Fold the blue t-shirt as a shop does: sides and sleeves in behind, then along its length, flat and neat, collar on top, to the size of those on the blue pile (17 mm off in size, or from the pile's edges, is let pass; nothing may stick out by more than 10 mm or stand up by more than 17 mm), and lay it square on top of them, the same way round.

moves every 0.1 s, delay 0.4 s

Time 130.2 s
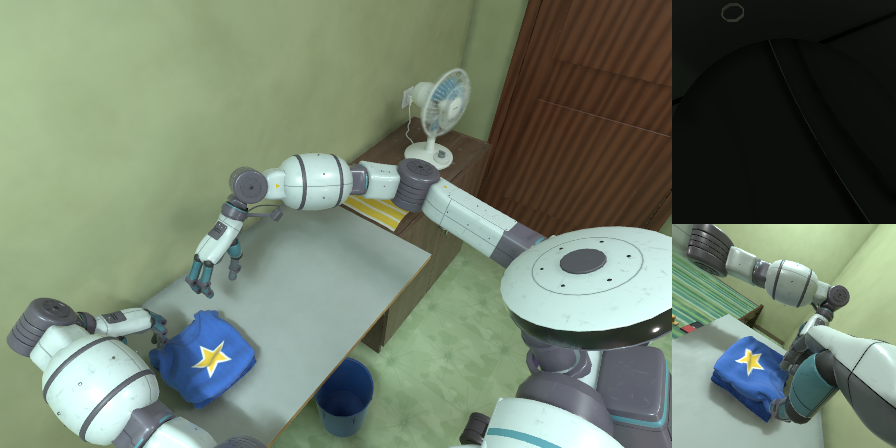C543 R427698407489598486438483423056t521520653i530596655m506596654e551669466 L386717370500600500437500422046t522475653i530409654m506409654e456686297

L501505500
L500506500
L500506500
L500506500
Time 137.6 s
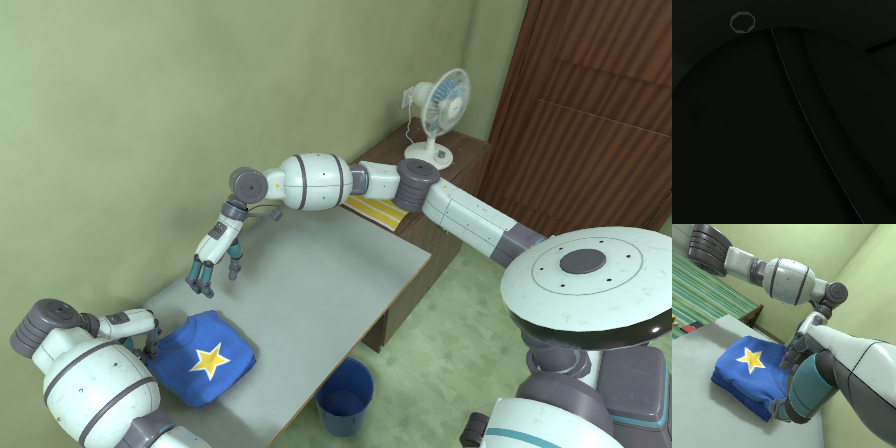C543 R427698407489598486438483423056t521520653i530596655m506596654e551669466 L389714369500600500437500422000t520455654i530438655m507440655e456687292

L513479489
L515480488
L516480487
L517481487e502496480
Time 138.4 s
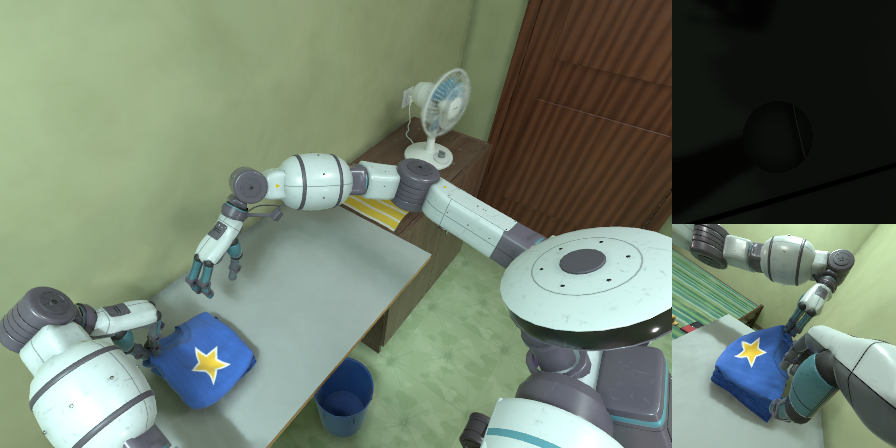C543 R427698407489598486438483423056t521520653i530596655m506596654e551669466 L399696361500600500437499422000t520455654i530438655m507440655e457684279

L521490483
L522491482
L522493482e507500474
L522495482
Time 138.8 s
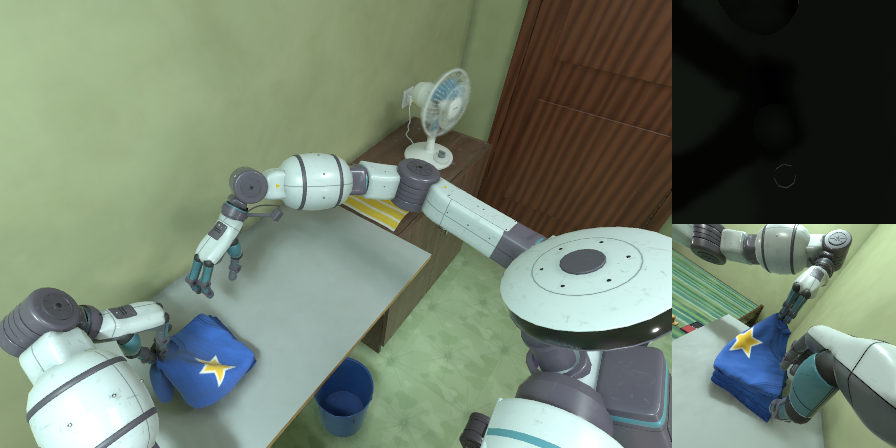C543 R427698407489598486438483423056t521520653i530596655m506596654e551669466 L407689354499600499437499422000t520455654i530438655m507440655e458684269

L522497482
L522500482
L522501483
L521502483
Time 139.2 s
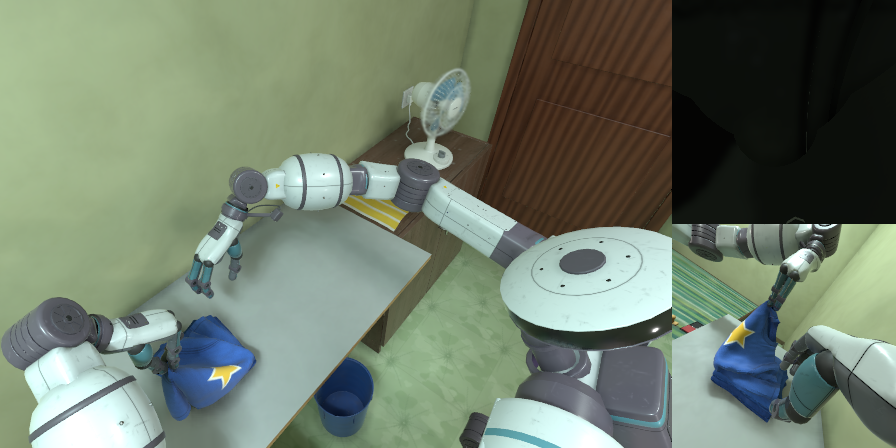C543 R427698407489598486438483423056t521520653i530596655m506596654e551669466 L416685347499600499437499422000t520455654i530438655m507440655e461685259

L520504484
L519506484
L518507485e512501476
L516508486e512500477
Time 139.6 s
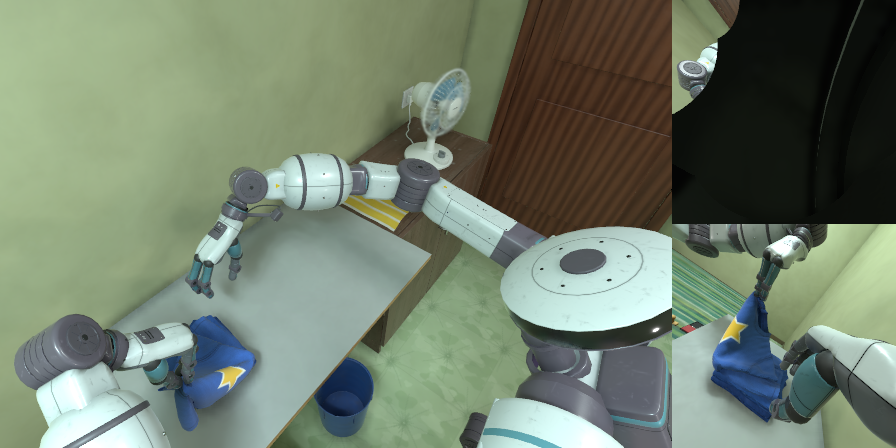C543 R427698407489598486438483423056t521520653i530596655m506596654e551669466 L425685339499600499437499422000t520455654i530438655m507440655e464686248

L515508488e511500480
L514507489
L511506491
L509506493
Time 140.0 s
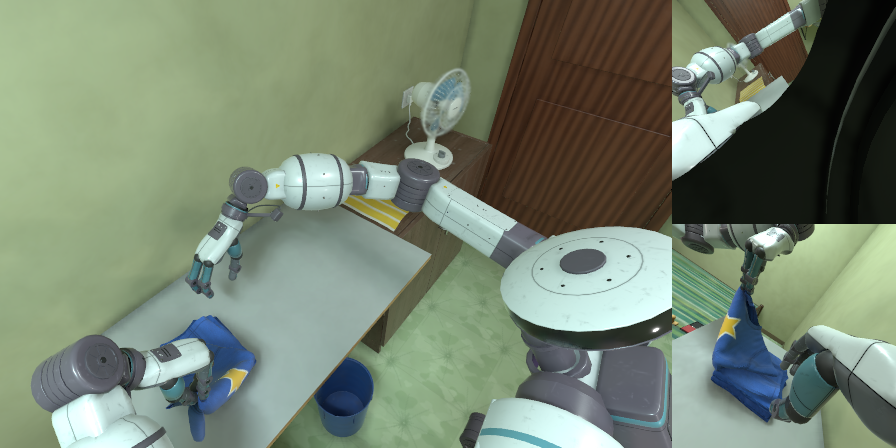C543 R427698407489598486438483423056t521520653i530596655m506596654e551669466 L434687332499600499437499422000t520455654i530438655m507440655e469688237

L506505495
L503503497
hold
hold
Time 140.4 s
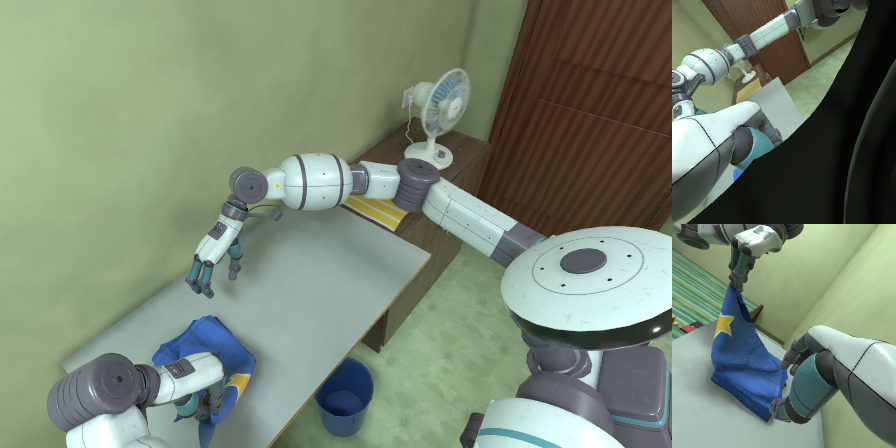C543 R427698407489598486438483423056t521520653i530596655m506596654e551669466 L440690327500600499437499422000t520455654i530438655m507440655e473688230

L500500500
hold
hold
hold
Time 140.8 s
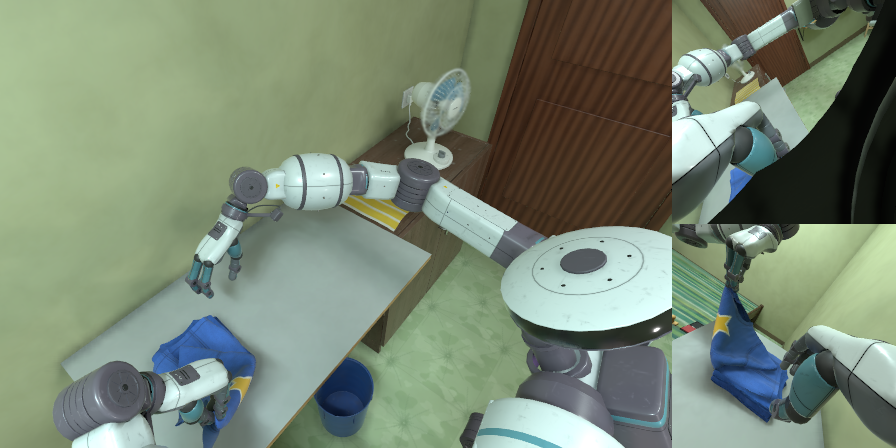C543 R427698407489598486438483423056t521520653i530596655m506596654e551669466 L441691326500600499437500422000t520455654i530438655m507440655e475688227

hold
L501499500
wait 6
R496501496 L502501499
R493501491t500501500i500499500m500499500 L504501498
R490502488501500499500 L505501498
R489501487 L506501498500500499500
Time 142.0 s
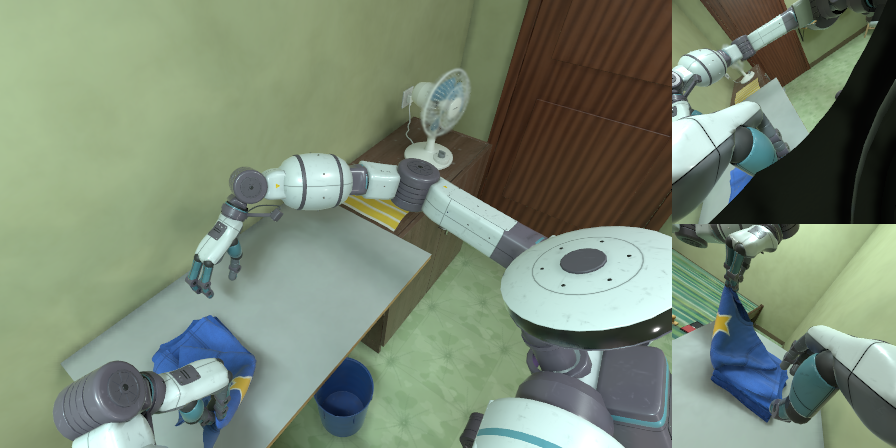C543 R427698407489598486438483423056t521520653i530596655m506596654e551669466 L442691326500600499437500422000t520455654i530438655m507440655e475688227

R489502487 L506501498
R489503486 L507501498499500499500
R488504486501500500500 L508501498
R487504485 L508502498
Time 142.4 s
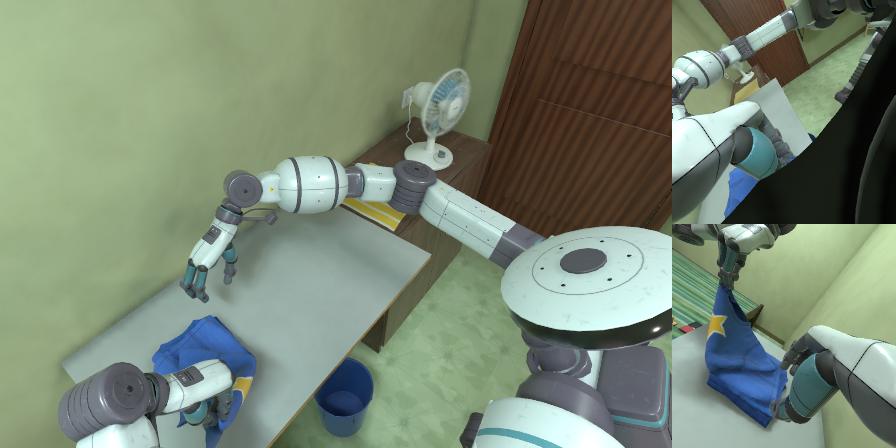C543 R423698403490599487438484423054t521521653i530595655m506595654e549669463 L443691326500600499437500422000t520455654i530438655m507440655e476688226

R486504484 L508502497500500499500
R486505484501500499500 L509503497
R487505485 L509503498499500499500
R487505484 L509503498499500498500
